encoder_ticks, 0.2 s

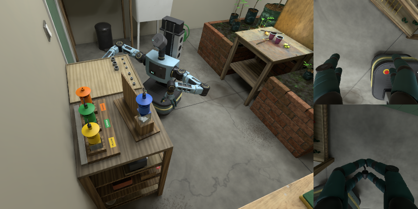R joints 52 98 -60 106 -88 82 -58, 371 -491 363, 0 -1 -100, -39 -92 0, 0, tips 18 -8 128, 19 7 129, -19 11 129, -19 -14 131. L joints 90 80 -73 133 -78 103 -36, 340 278 465, 0 0 -100, 0 -100 0, 112, tips 19 66 131, 19 -66 131, -19 -66 131, -19 66 131. Torso joints 117. Base. Camera 1405 763 1708, -59 -34 -74, -55 84 5
2644,3164,1370,3258,1051,2978,1391,0,18,-8,128,19,7,129,-19,11,129,-19,-14,131,3073,2957,1222,3559,1161,3218,1641,112,19,66,131,19,-66,131,-19,-66,131,-19,66,131,117,0,0,2048

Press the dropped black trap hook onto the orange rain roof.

2678,3166,1432,3253,1079,3075,1386,0,19,3,123,19,-15,116,-19,-14,115,-19,21,107,3073,2958,1222,3559,1161,3217,1641,112,19,66,131,19,-66,131,-19,-66,131,-19,66,131,117,0,0,2048
